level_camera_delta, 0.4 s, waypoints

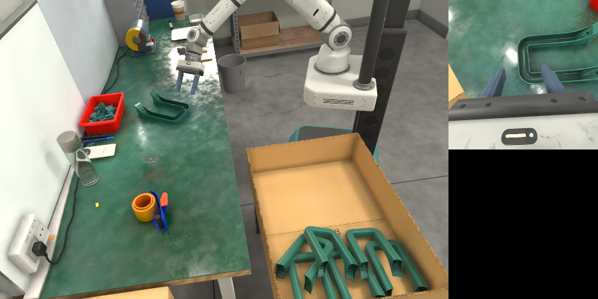R -242 727 1192, -31 74 -60, -90 -1 45, 62. Camera 1143, -7 67 74, 99 11 0

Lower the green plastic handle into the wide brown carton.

R479567455
